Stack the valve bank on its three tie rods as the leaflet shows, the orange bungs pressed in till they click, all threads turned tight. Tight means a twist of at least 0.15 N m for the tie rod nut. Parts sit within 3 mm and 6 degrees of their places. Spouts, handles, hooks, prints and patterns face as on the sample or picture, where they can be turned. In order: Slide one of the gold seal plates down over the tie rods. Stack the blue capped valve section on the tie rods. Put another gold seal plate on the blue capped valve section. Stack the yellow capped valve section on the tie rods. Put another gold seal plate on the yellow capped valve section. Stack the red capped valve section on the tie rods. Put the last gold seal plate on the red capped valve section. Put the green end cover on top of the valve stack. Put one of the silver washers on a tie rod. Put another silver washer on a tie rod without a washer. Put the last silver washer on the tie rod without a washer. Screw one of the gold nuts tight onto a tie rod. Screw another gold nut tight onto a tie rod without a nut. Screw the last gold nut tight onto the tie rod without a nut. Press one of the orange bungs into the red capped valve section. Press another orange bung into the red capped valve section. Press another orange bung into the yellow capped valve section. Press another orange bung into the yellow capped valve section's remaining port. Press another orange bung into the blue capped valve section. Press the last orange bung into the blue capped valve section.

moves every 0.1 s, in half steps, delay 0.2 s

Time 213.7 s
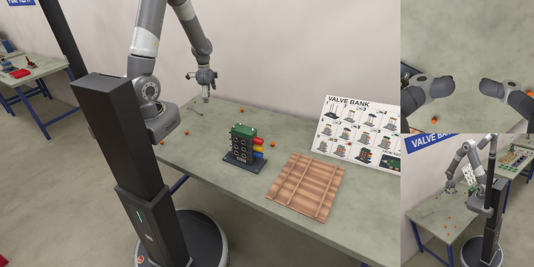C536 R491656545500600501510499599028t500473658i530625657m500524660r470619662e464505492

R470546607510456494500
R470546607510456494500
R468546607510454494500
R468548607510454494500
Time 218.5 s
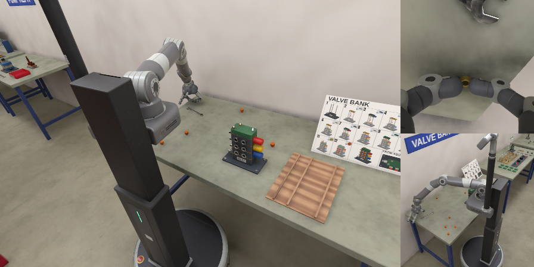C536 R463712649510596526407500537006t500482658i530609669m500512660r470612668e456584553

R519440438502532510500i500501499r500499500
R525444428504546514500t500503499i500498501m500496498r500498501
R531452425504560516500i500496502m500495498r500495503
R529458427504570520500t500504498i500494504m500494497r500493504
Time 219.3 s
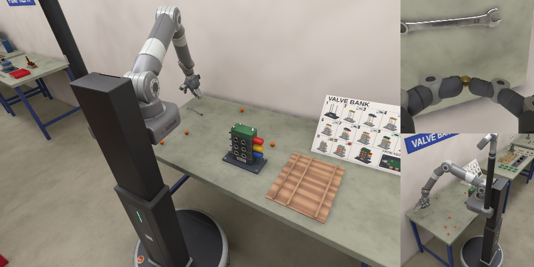C536 R471689623510596527450481585006t500482658i530604672m500512660r470602673e458547542

R529472435504572522500i500497501r500496502
R531474433504572522500
R531476433506574520500i500497501
R529476433506574520500
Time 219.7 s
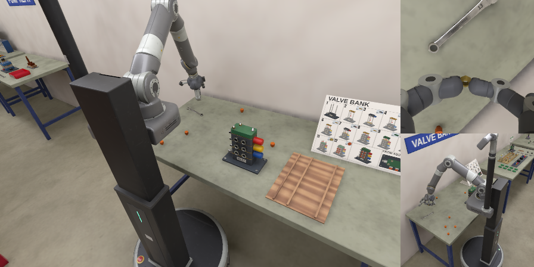C536 R478683608509596527508473596006t500483658i530598675m500512660r470596676e458536535

R529476433506574522500
R533478433506574522500
R531478433504572522500
R529478433504572522500
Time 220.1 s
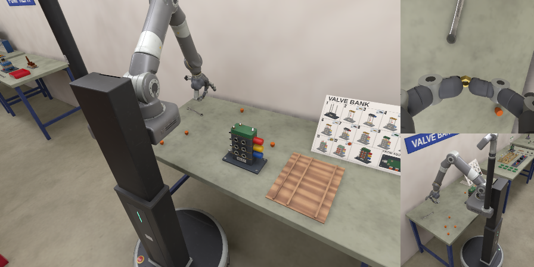C536 R485677593509596527563474573006t500483658i530596676m500512660r470595676e460527526

R531480433506572520500
R533480433506572520500
R531480431506574522500
R531482433504574522500
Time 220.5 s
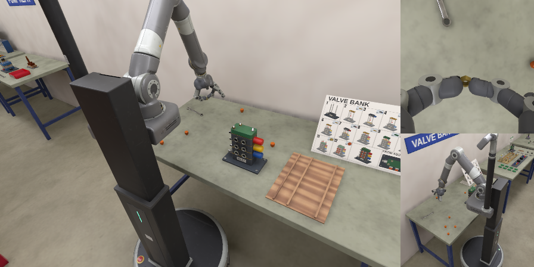C536 R491673578509596527595484525006t500483658i530595676m500512660r470595676e465520517

R531482433504572520500
R531482433506572520500
R531482431506574522500
R535482431504574522500
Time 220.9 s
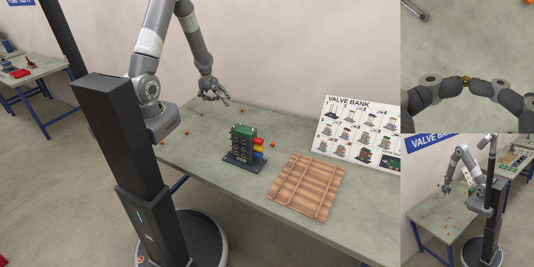C536 R498668563508596526595501468006t500483658i530595676m500512660r470595676e468514507

R533482433504572522500
R531484433504572520500
R533484431504572520500
R533486431506572520500
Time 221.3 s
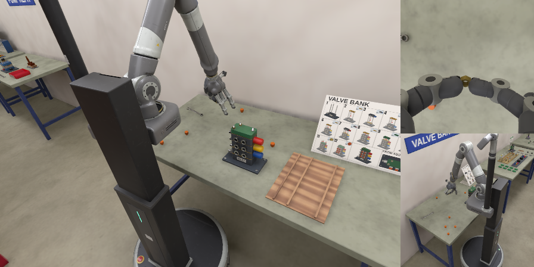C536 R506664548507596527561517422006t500483658i530595676m500512660r470595676e471510497

R533486433506574520500
R533486431504574522500
R531486431504572522500
R531486431504572522500
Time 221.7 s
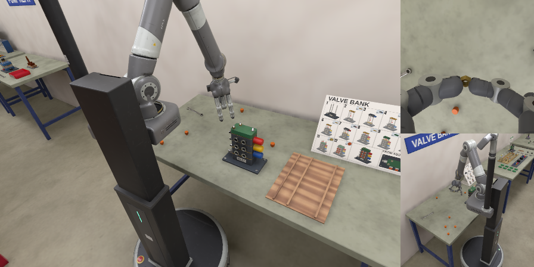C536 R513661533507596527505527404006t500483658i530595676m500512660r470595676e470506490

R533486431504574520500
R533488431502574520500e502496488
R533490433504572522500
R535488431504572522500
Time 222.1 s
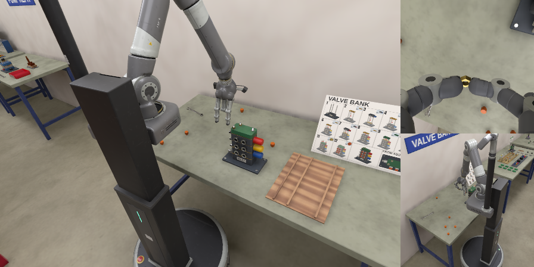C536 R520657517507596527448527419006t500483658i530595676m500512660r470595676e469505487

R535490429504574522500
R535490429504574520500
R539490419502572520500
R544490409502568520500
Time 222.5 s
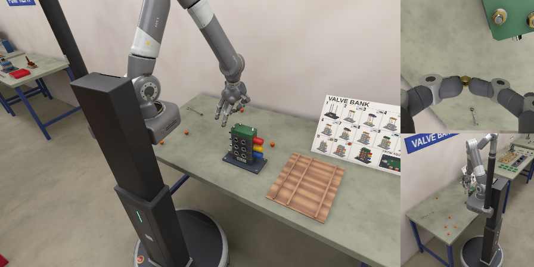C536 R527655502506596528409517462006t500483658i530595676m500512660r470595676e471505485

R550494401502556516500
R548500401502540512500
R533506431500520506500
R515510468500506502500t500505498i500499500m500493497
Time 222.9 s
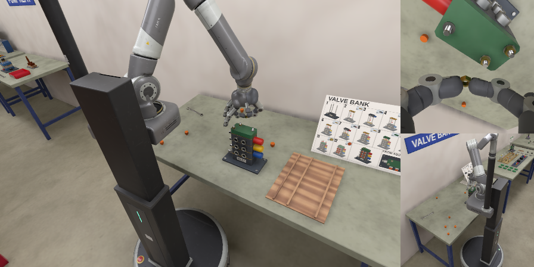C536 R537653482506596527401503512006t500483658i530595676m500512660r470595676e477508484

R504506492t500504498m500494498
Rt500503499i500503499m500497499r500503498
R500500500498500498500i500507497r500507497
Ri500509496m500496498r500509496
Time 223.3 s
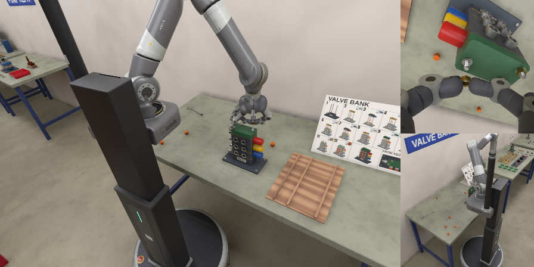C536 R542654473505596528402499522006t500483658i530594676m500512660r470595676e483511483

Ri500507496r500508496
hold
Ri500504498r500503498
hold
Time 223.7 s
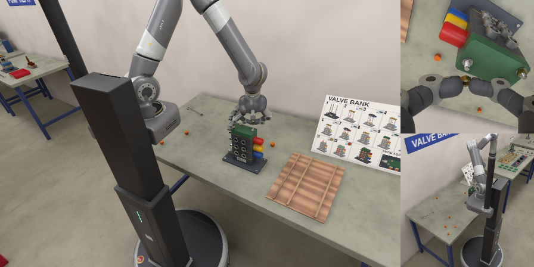C536 R542654473506596527402500522006t500483658i530603672m500512661r470603673e483511483

R498500502
hold
hold
hold
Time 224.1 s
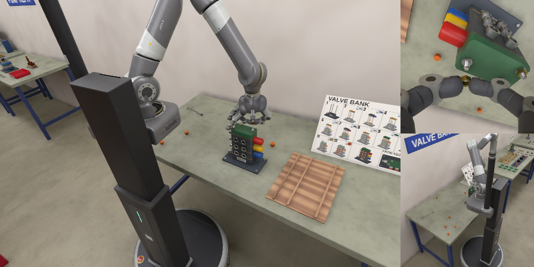C536 R542654473506596527402500522006t500483658i530607670m500512661r470606671e483511483

R500506498496500504500
R500512498492498508500
R500518500494498506500
R500522500
R500520498
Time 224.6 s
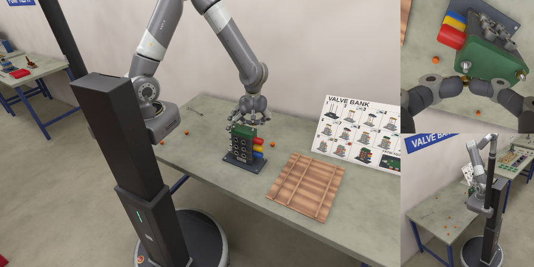C536 R541656473503597524402498521006t500483658i530607670m500512661r470606671e484512485

R500516498
R500512500
R500508500500508500500
R498504502498546500500e488496510
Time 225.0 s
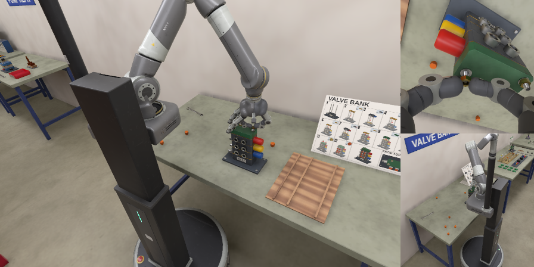C536 R541660472502597523402497521006t500483658i530607670m500512661r470606671e487515486

R496502502498586500500
R496500504500600498500i500499500m500495497
R498498504500596500500t500503498i500498501m500494496r500497501
R498498502500566500500t500504498i500495503m500493496r500495502
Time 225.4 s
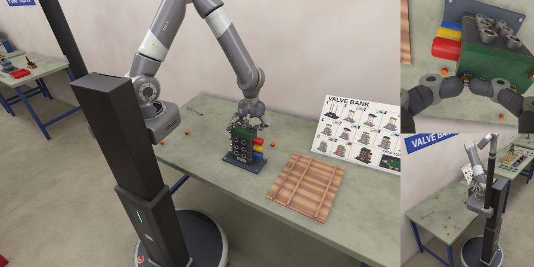C536 R541661473509597521415497553006t500483658i530607670m500512661r470606671e485514489

R500500502500532500500t500504497i500493504r500494503
R500500500500514500500t500505497m500492495r500493504
R498500500500510500500t500504497i500495502m500493496r500494503e494506516
R498500500500510500500i500495502m500494497e495514532
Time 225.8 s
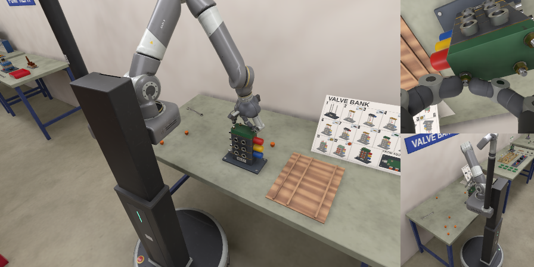C536 R541661473519597513452497588006t500483658i530603673m500512661r470602673e480514497

R500500500498510500500i500495503m500493496e493520542
R498502500498510500500t500505497i500494503m500493496r500499501e491526550
R498502500500512500500m500492496e491536560
R498502500500512500500i500496502r500499501e489542566
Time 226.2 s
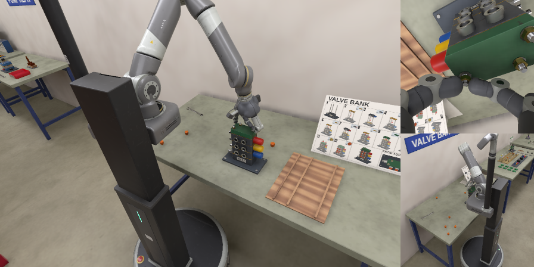C536 R541661473519597512460497591006t500483658i530600674m500512661r470596676e479517503

R498502500498510500500i500497501e487550570
R496504498498510500500i500497501e489564576
R498502498500510500500e487574578
R498500498500512500500e485584578
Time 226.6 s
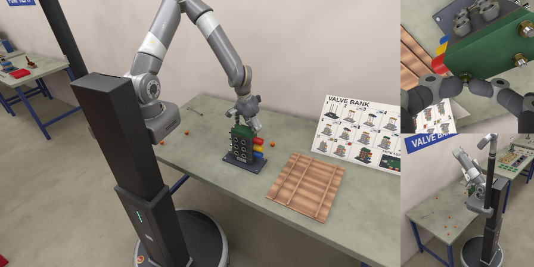C536 R541661473520597510468497595006t500483658i530597676m500512661r470595676e476526517

R498502498500512500500e485598578
R498502498498512500500e483612574
R500500500498510500500e481618566
R498502498500510500500e485626556
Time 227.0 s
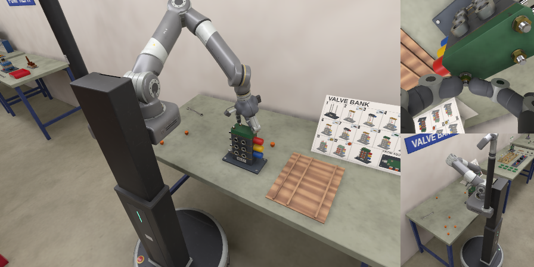C536 R541661473521597508476497597006t500483658i530594676m500512661r470595677e473544534

R498502498500512500500m500493496e485636546
R500500500500510500500t500504498m500494496e487644534
R500500498500510500500m500493495e490646520
R500500498500512500500t500505497m500492495e490642506
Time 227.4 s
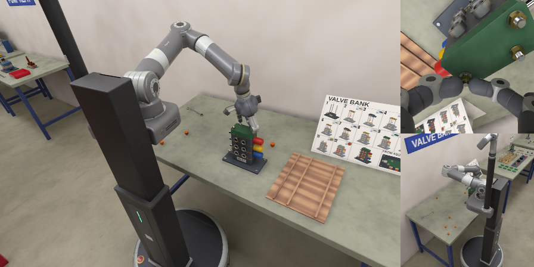C536 R541661473521598506485498599006t500483658i530594676m500512661r470595677e469572547

R500500500500512500500e490638494
R500500500502512500500e494630484
R500500500502512500500t500504497m500493495e498614476
R500500500500510500500t500504498m500494496e496600472
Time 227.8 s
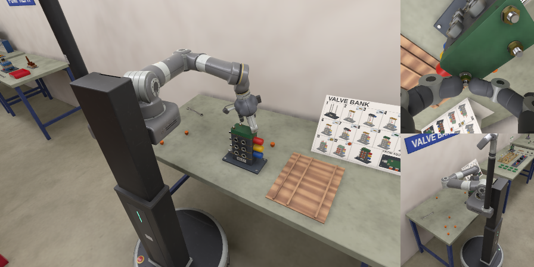C536 R541661473522598503493498600006t500483658i530594676m500512661r470595677e466603549

R500500500500508500500t500504497m500493495e498564478
Rm500494496e502528488
R500500500502502500500t500504498m500495497
Rt500503499i500504498m500496498r500504498
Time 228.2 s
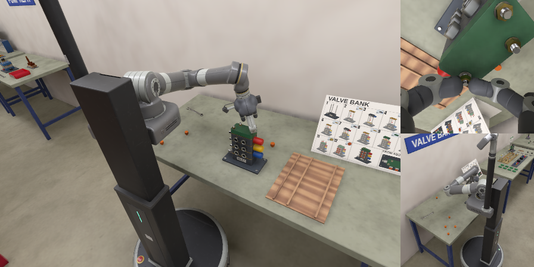C536 R541661473522597502501498600006t500482658i530594676m500511661r470595677e465625544

Ri500508496r500507496
Ri500509496r500509495
Rt500503498i500508496r500507496
Ri500505497r500505497
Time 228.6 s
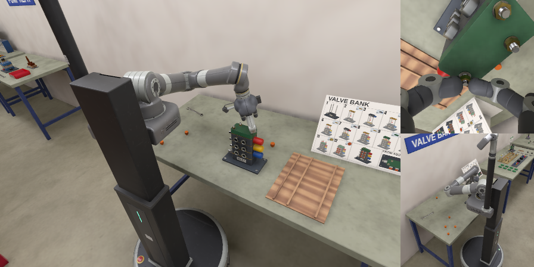C536 R541661473522597502502497600006t500482658i530598675m500511661r470598675e465626543

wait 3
Ri500501499r500502499
hold
hold
Rt500502499m500498499
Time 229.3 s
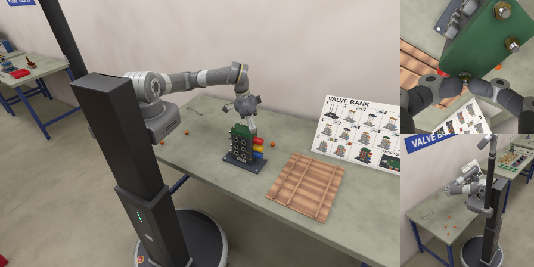C536 R541661473522597502502497600006t500482658i530606670m500511661r470607670e465625543

Rt500501500m500499500r500499500
Rt500499500i500499500m500501500
Rt500497500m500503500
Rt500496500m500504500
Rt500492500i500506497m500510500r500506497
Rt500485501i500508495m500517500r500512492
Rt500482504i500514491m500523506r500514491
Rt500479514i500513491m500522516r500511492
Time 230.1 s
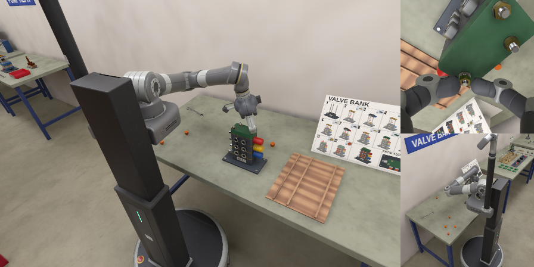C536 R541661473522597502502497600014t500478658i530607669m500516661r470608669e465625543

Rt500471516i500510493m500526516r500507494
Rt500469512i500505496m500527510r500503497
Rt500476505m500523503r500502498
Rt500487501i500501499
